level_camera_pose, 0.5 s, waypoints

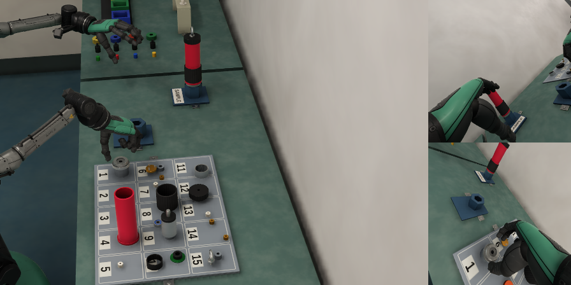R -255 1112 1543, -1 100 0, 79 1 62, 57, tips 15 11 125, 24 83 125, 6 83 125, -10 40 66, -21 39 59. L -278 1030 1956, 64 70 -32, -63 71 31, 96, tips 15 12 123, 21 -106 124, 4 -106 125, -12 -107 122, -28 -104 102. Base. Camera 1184, 0 58 82, 100 0 0
R436778636499600500579501562057t500500500i500500500m500500500r500500500l500500500 L430757739564570468437571531096t500500500i500500500m500500500r500500500l500500500 B500500500

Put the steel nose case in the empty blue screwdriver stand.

R436785636499600500579501562057 L431757739
